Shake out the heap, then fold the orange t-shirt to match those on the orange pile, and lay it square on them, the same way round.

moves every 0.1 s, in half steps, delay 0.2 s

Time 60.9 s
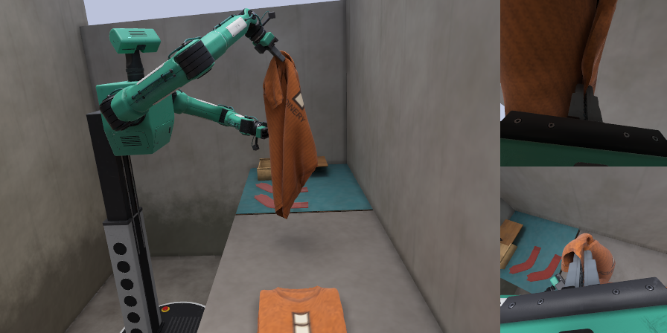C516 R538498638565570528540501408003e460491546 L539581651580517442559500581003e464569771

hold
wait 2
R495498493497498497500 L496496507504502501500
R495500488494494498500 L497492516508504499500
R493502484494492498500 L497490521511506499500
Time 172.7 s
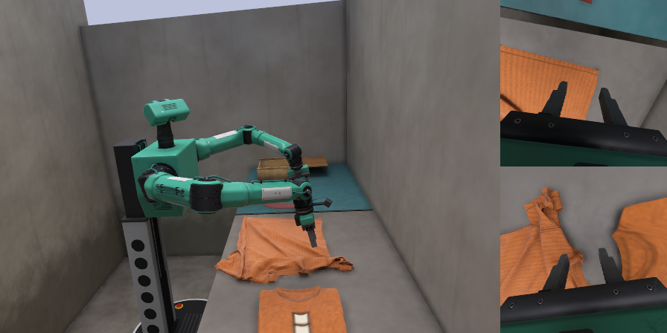C516 R552667561521598497488500401046e461593515 L563667699520598497597480489051e495599774

hold
hold
R504502501
hold
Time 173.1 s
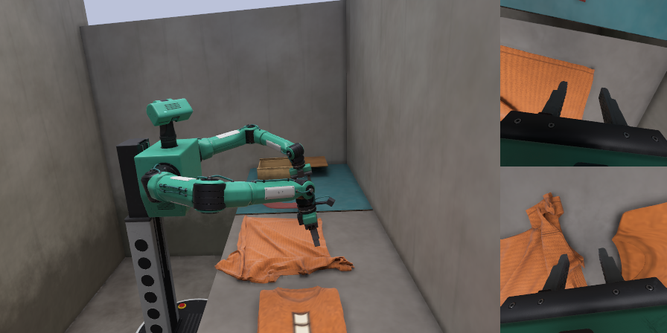C516 R553665561521598497488500401046e463593515 L564665698521598497597479488051e497598774

hold
hold
hold
hold
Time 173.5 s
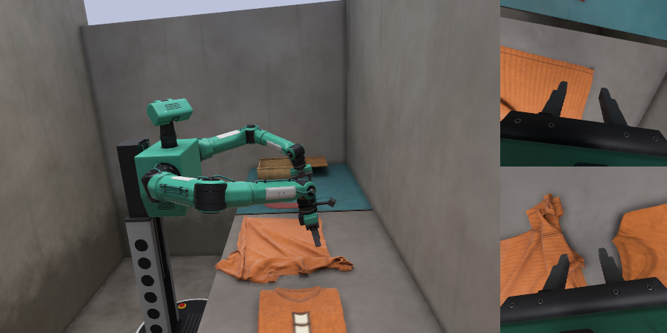C516 R554666561521598497488500401046e464593515 L565666698520598497597480488051e498599774

R507526516500494506500 L515526492500500506500
R516552534500488513500 L530552481501500511503
R520564541498484514500 L538566477501500514500
R519562540500484513500 L537564479502498513500
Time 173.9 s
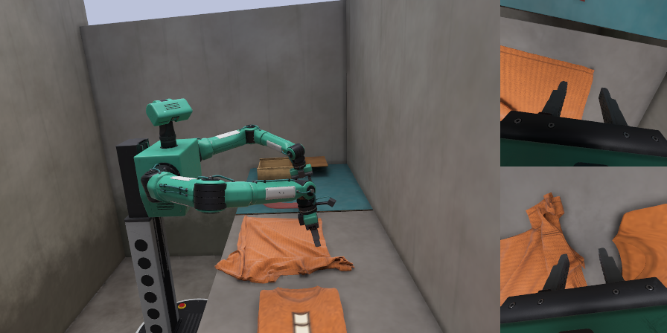C516 R554668562520598498490500401046e465594516 L566668697519598497597481488051e499600772

R516560540501486514500e552532552 L532560478502498513500
R514558539500486513500 L531556476501500511500
R516558540500486513500 L534558479501500511500
R516558537500486513500 L532558480501498511503
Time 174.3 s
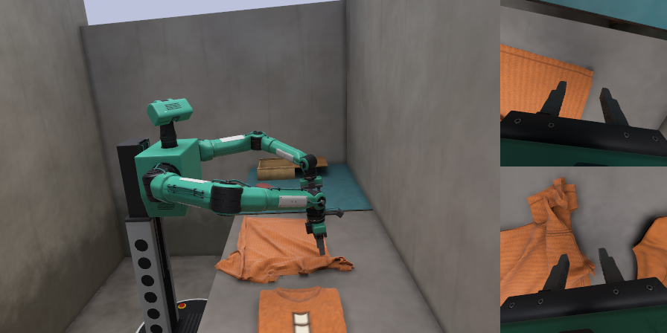C516 R559681570510600499500499400046e477601526 L574681693510600499599490489054e506607759

R510544522 L519546487501498508500
R501530508 L504532495
R494522500 L497522500
R496520499500498500500 L496522502
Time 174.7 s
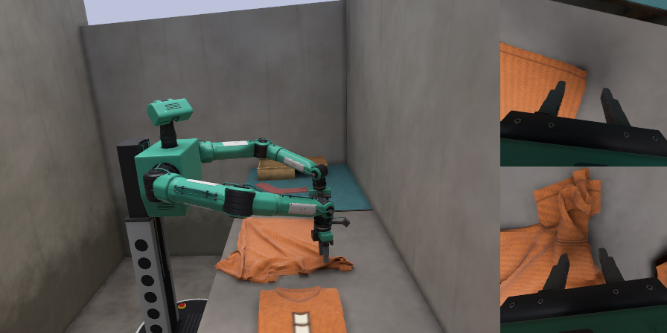C516 R563695578500600500510500401046e485608536 L581695688499600500599501490057e511615746

R498522499e507512514 L497526500
R500526500500500500500 L500528500
R499526502 L499526502
R497522500 L497524500
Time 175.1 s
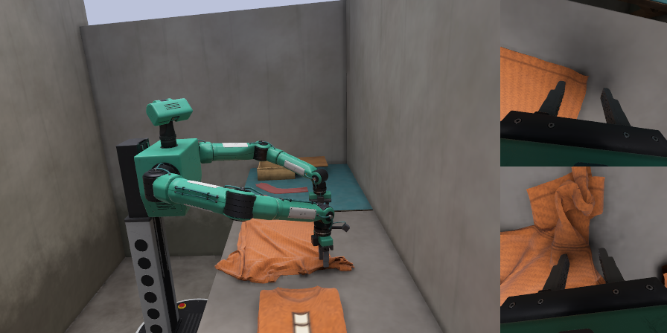C516 R562700578500600500511500401046e485611537 L581701688499600500599501490057e511618745

R497510500 L497510500
hold
L499498502
hold
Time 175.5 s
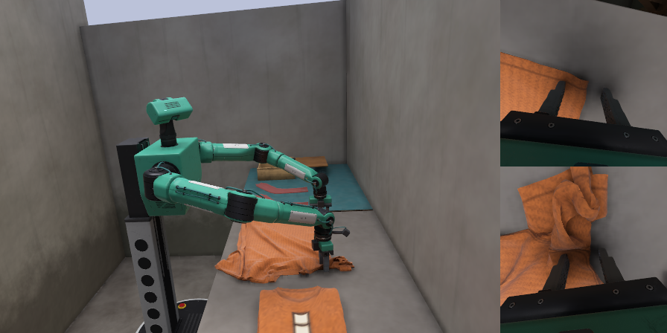C516 R563704578500600500511500401046e486614538 L581706688500600500599500490057e511620743

hold
L497498500
hold
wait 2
R497498500500500500493 L497498500501500498490
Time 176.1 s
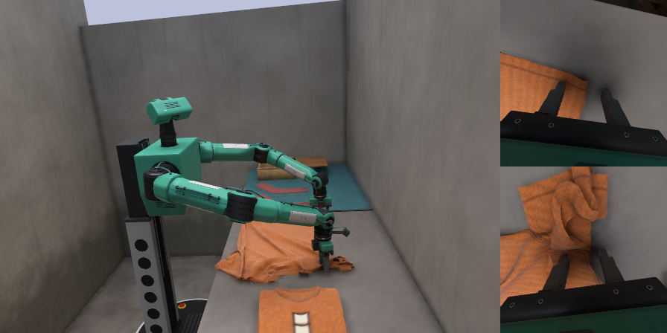C516 R563704578500600500511500401046e486614538 L581706688500600500599500490057e511621743

R497496500500500500485 L497498500501500498481
R497494500
R498494499
hold
R497496500500500500490 L499498502500500500491
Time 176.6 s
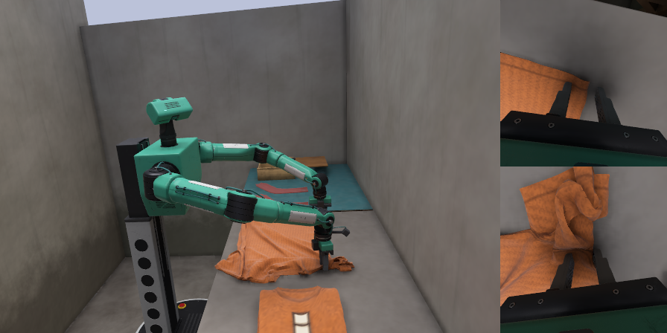C516 R563704578500600500511500401032e485613538 L581706688500600500599500490038e511620743

R497498500500500500490
hold
hold
R499498502498500499493 L497498500500500500490
hold
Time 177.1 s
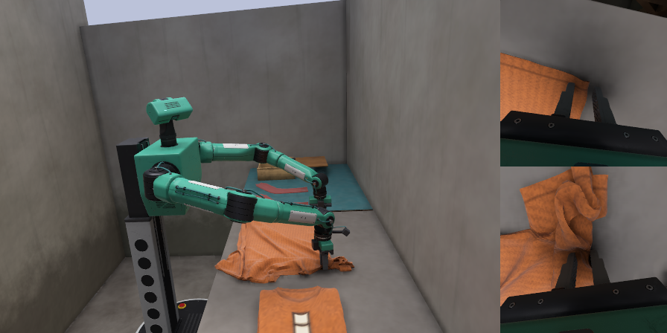C516 R563704578500600500511500401022e485613538 L581706688500600500599500490029e511620743

R497496500500500500500
hold
R497498500
R499498502500500500494 L497496500498500499491
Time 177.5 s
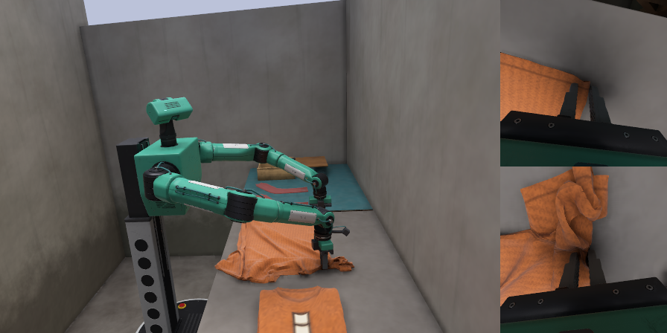C516 R563704578500600500511500401015e485613538 L581706688500600500599500490019e511620743

hold
R497498500 L499498502
hold
hold
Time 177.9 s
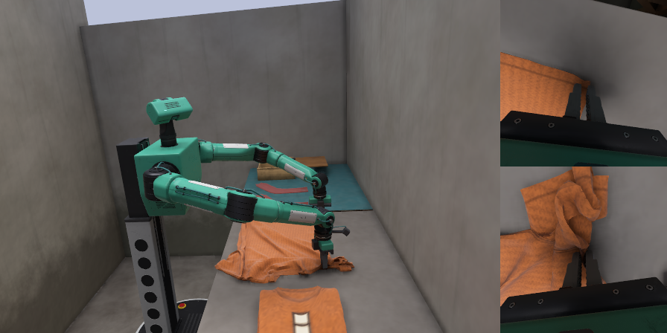C516 R563704578500600500511500401008e485613538 L581706688500600500599500490009e511620744

R497498500500500500495 L497498500500500500495
L497498500500500500495
hold
R499498502
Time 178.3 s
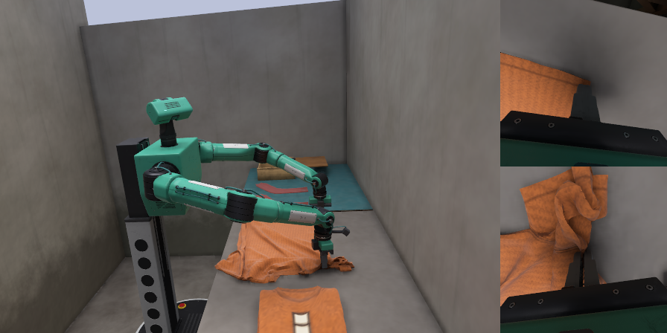C516 R563704578500600500511500401003e485613538 L581706688500600500599500490000e511620744

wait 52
R498498499
hold
hold
R497498500
hold
R497494500 L499494502
R500482494 L499478504500502500500
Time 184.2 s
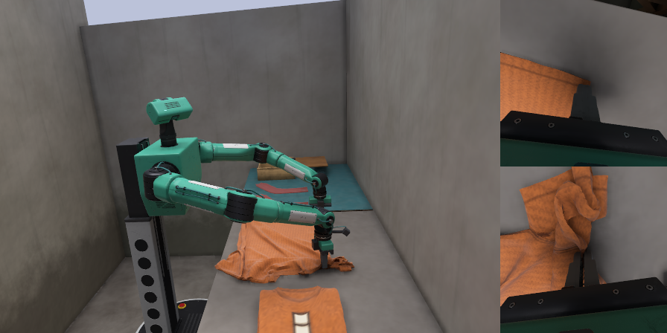C516 R563704578500600500511500401003e485613538 L581706688500600500599500490000e511620744

R502470488 L499462510
R503462487 L499454510
R505464488500502497500 L501456511
R509476484500504494500 L503472518502500501500
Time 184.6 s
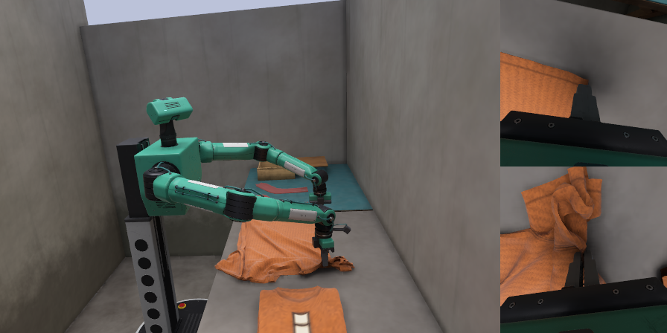C516 R563700576500600500511500401003e485612537 L581701689500600500599500489000e511618745

R512490479500504494500 L505486528
R514496478501506493500 L507494532
R514496478501506493500 L507496532
R512494479499506492500 L505496531
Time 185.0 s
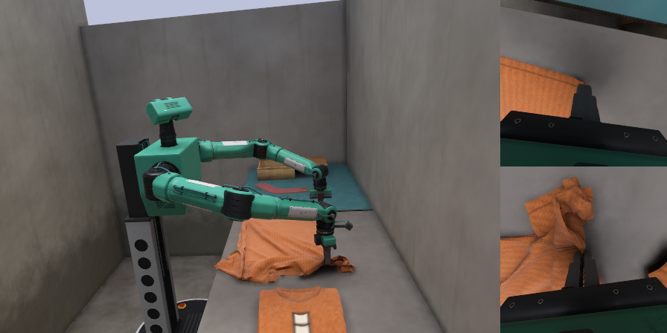C516 R566696572503600500508500400003e484610535 L583696694500600500599500489000e510615748

R512494479499508492500e502498501 L504496532
R514496478499508492500e503500503 L504496532
R515496476501506493500e503506503 L505496531
R514496478501506493500e502508501 L507496532
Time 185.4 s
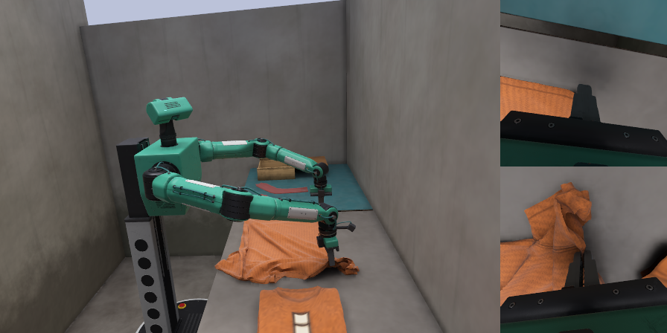C516 R569695567509600500502500400003e482610533 L585695701500600500599500489000e509615751

R512494479499506492500e500504500 L505494531
R506496487500504494500e505504504 L502496520
hold
hold
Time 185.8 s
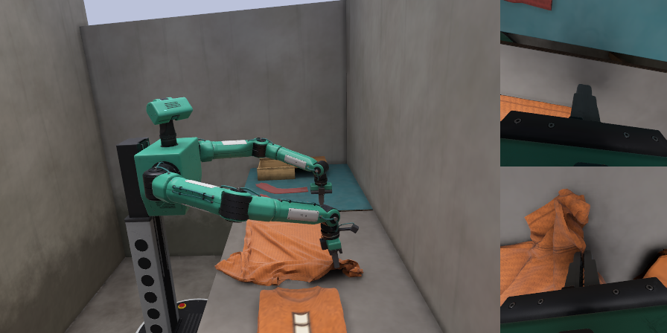C516 R572695563514599499498500400003e482610532 L586695707500600500599500489000e508615754

hold
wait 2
L495500475500500500515
L496502449500500500529
L495504438
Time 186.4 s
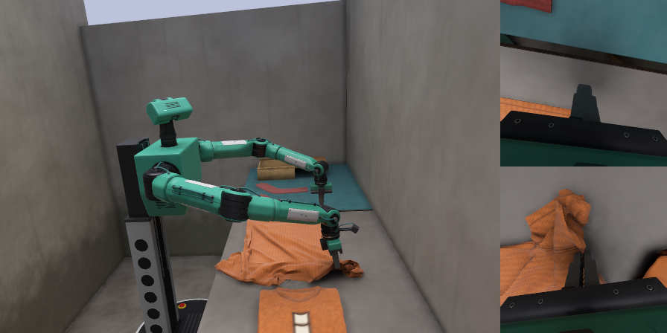C516 R572695563514599500498500400003e481609532 L586695707500600500599500489000e508615754

L494504440498500499518
L492504441
L492502441500500500514
L495502441
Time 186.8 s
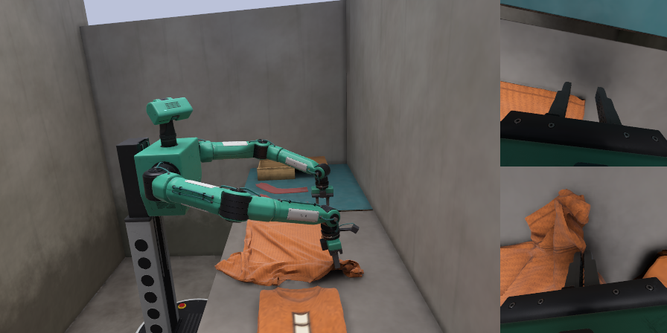C516 R572695562514599500498500400003e481609532 L586696695500600500599500489044e511616747

L494506445
L494514466
L498522490498500499500
L497526503
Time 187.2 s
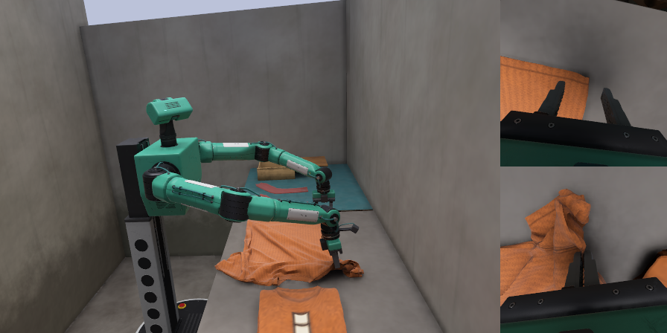C516 R572695563514599500498500400003e481609532 L585697682500600500599500489058e513617738

L497526503
L497526500
L497526500
L499514502
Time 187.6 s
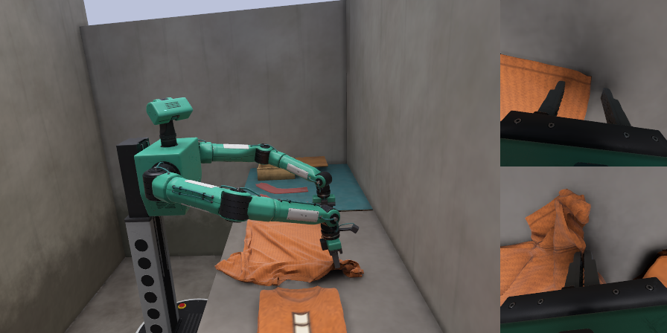C516 R572695563514599500498500400003e481609532 L584703681500600500599500489058e513621736

L499502502
hold
hold
L499500502500500500491
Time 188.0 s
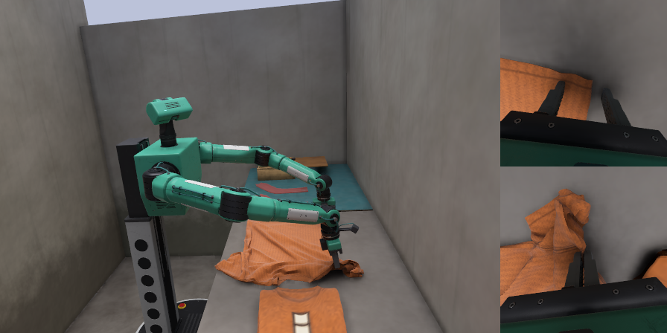C516 R572695563514599500498500400003e481609532 L584706681500600500599500489058e513623735

hold
hold
hold
L499500502498500499490
hold
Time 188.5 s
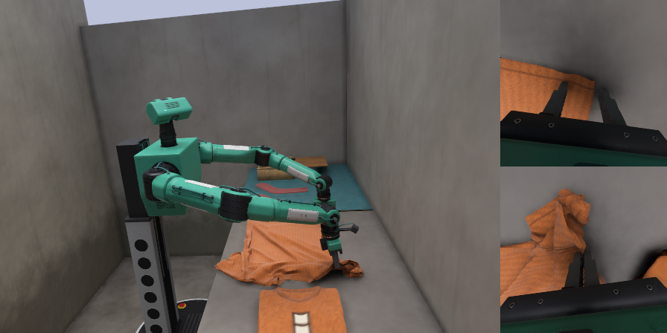C516 R572695563514599500498500400003e481609532 L584706681499600500599501489049e513623735

hold
L499500502501500498490
hold
hold
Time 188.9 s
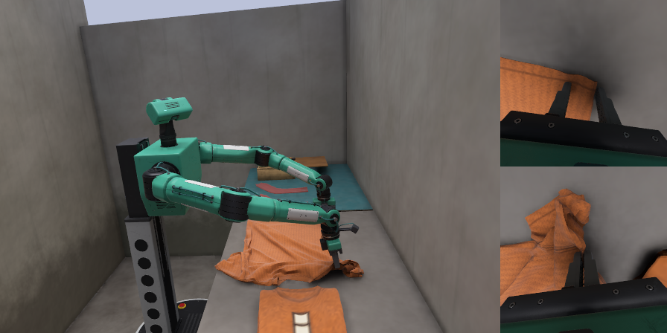C516 R572695563514599500498500400003e481609532 L584706681499600499599500489039e513623735

hold
L499500502500498500490
hold
hold
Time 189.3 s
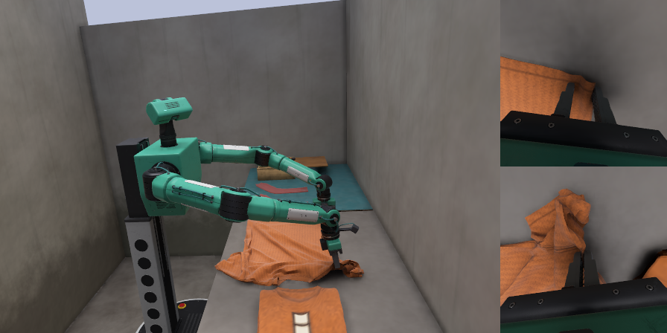C516 R572695563514599500498500400003e481609532 L584706681500600500599500489020e513623735

hold
L497500503498500499490
hold
hold
hold
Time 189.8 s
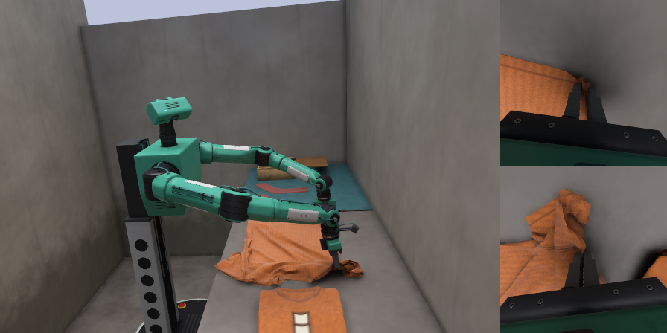C516 R572695563514599500498500400003e481609532 L584706681500600500599500489010e513623735

L499500502500500500495
L499500502500500500495
hold
hold
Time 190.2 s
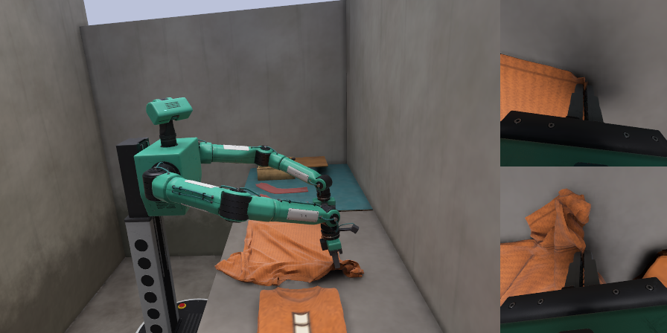C516 R572695563514599500498500400003e481609532 L584706681500600499599500490004e513623735

hold
L497500503500500500490
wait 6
L498482506501500498500
L498464512
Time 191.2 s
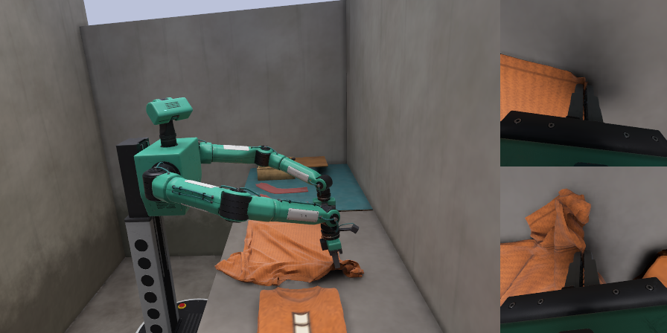C516 R572695563514599500498500400003e481609532 L584706681499600500599501489004e513623735

L500454513
L500458516
L502470528
L503484539
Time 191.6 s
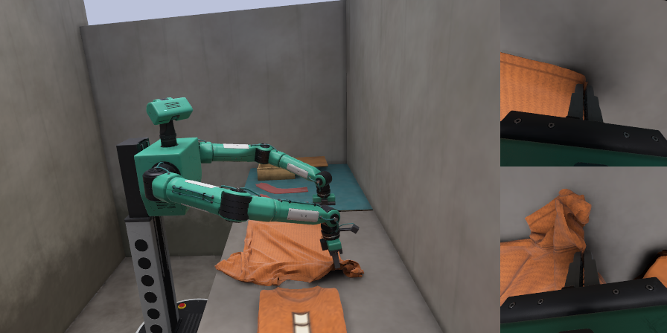C516 R572695563514599500498500400003e481609532 L585702682500600500599500489004e513619738

L504492545
L504492548
L505490546
L505490544
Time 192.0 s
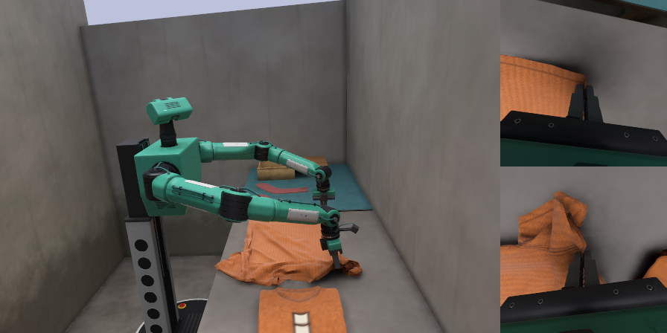C516 R572695563514599500498500400003e481609532 L586696690500600500599500489004e512617743

L502492528501500498500
L500496513
hold
L499498504
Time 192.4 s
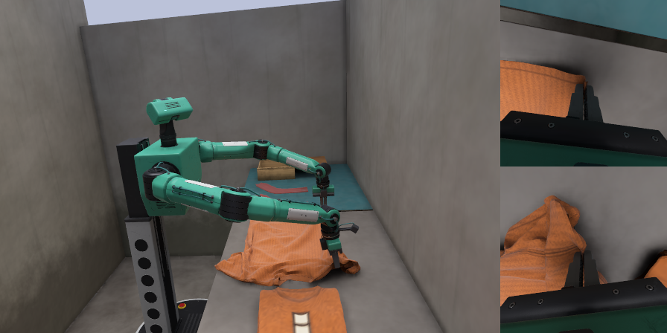C516 R572695563514599500498501400004e481609532 L587695698500600500599500489004e510616748

hold
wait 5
R498498496497500500508
hold
R497498497498500499508
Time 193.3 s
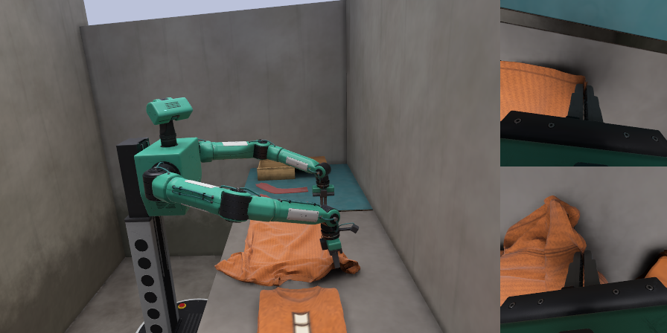C516 R573695563514599500498501400004e481609532 L587695698500600500599500489004e510616748

hold
R497496500500500500497
hold
hold
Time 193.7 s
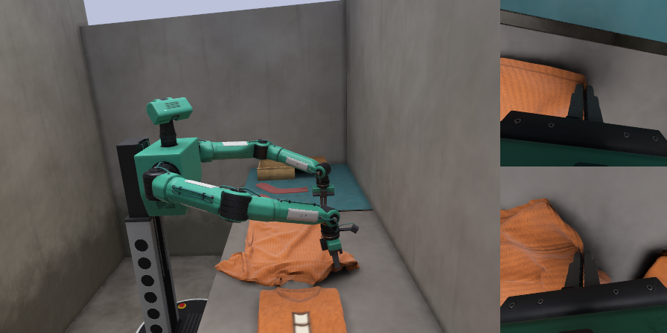C516 R572695563515599500498500400003e481609532 L587695699500600500599500489004e510616748

hold
hold
R497498500500500500508
hold
hold
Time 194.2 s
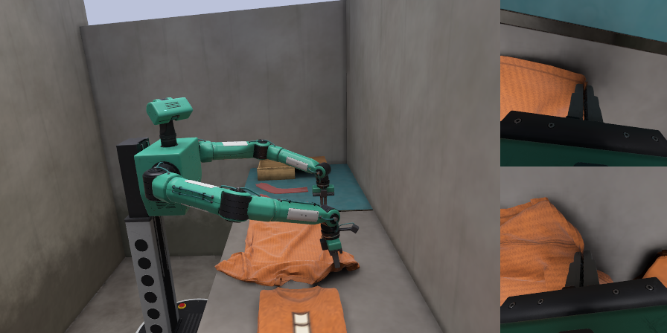C516 R572695563515599500498500400002e481609532 L587695698500600500599500489004e510616748

L498498509
L498496514
L500496518
L500496518
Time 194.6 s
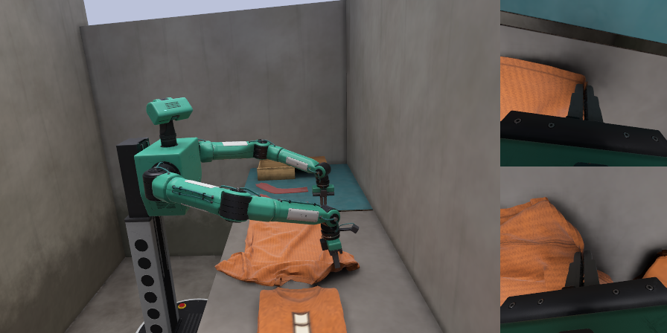C516 R572695562514599500498500400003e481609532 L588695699500600500599500489004e510616748

L500498518e503500497
L499498517e503500497
L500496518
L499498517
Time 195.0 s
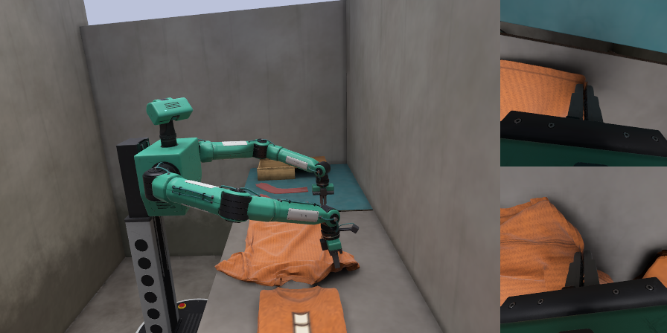C516 R572695563514599500498500400003e481610532 L588695703500600500599500489004e510616750

L498498512
hold
hold
hold
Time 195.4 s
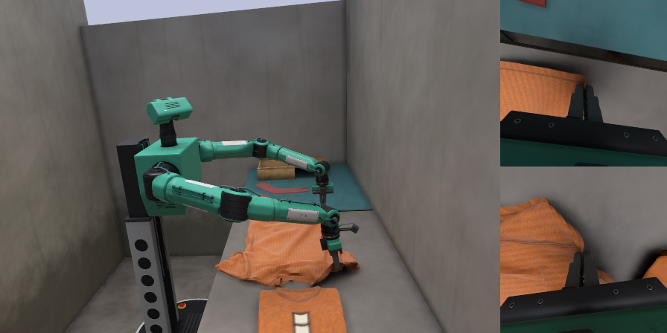C516 R572695563514599500498500400003e481609532 L588695706500600500599500489004e509616752

hold
R500500497500504500490 L502502504
R502504494500506500500 L505504510
R505506491500508500500 L507506511
R503506490500508500500 L507506511
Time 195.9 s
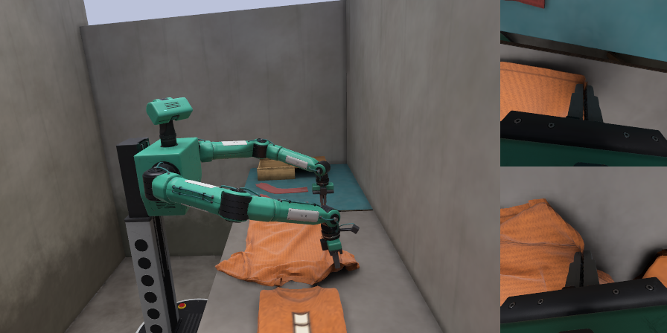C516 R573695562514599499496500400002e481610532 L589695706500600500599500489004e509616751

R502506491500508500500 L507506511
R502504491500508500500 L507504511498498499500
R502502494 L502502507
L499500504500500500500
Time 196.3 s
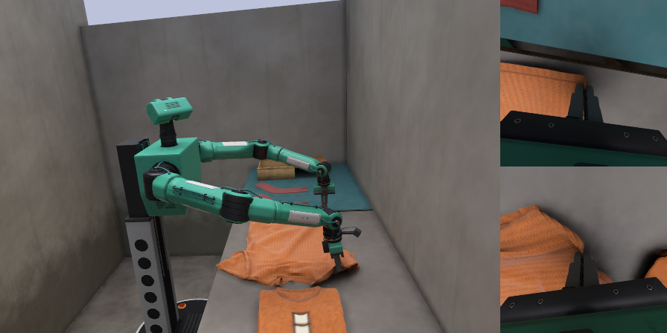C516 R574697560514599499490500400002e482611533 L591697708500600500599500489004e509617750

hold
L497498500
hold
R497496500
hold
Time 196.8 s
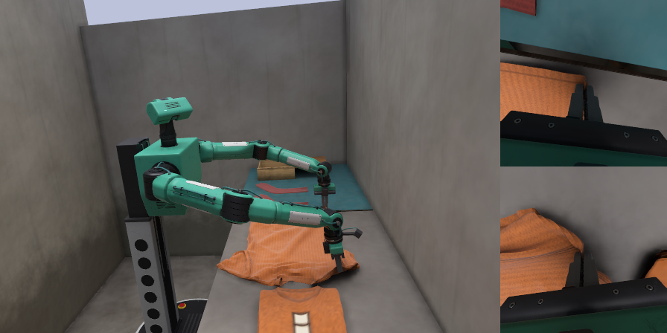C516 R574697560514599499489500401002e482612533 L591697709500600500599500490004e510617750

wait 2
R500510500 L498508499
R501522498 L500520497
R501528498 L501526496
R502526501 L503522497
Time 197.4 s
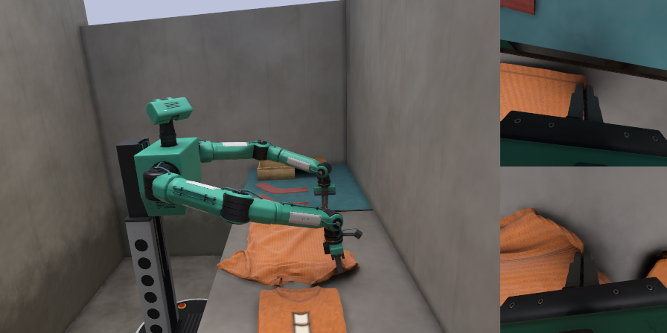C516 R575699559514599499489500401002e483612534 L591699709500600500599500490004e510618749

R499514502 L500510497
R497502500
hold
hold
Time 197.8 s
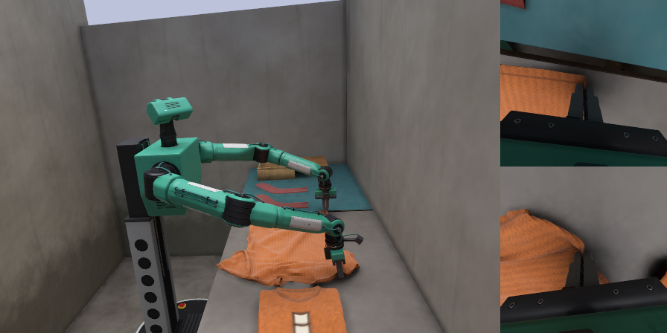C516 R575704559514599499489500401002e483616535 L592703708500600500599500490004e510621747

hold
R499498502500500500519 L497500500
hold
R497498500
hold
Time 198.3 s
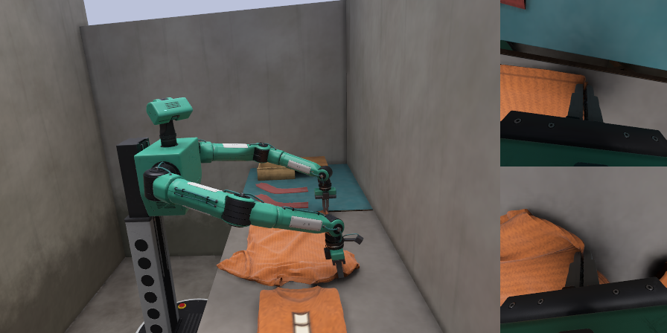C516 R575703559514599499489500401002e483616535 L592703708500600500599500490004e510621747

hold
hold
R496474502500500500504
R496448502500500500509e500472497
R496438502
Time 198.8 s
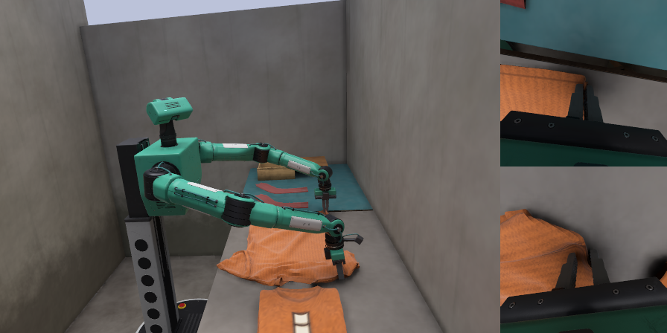C516 R575704559514599499489500401021e483616535 L592703708500600500599500490004e510621747

R498440506498500499507
R513446519500500494500
R528450532499500489507
R536452541499500486500
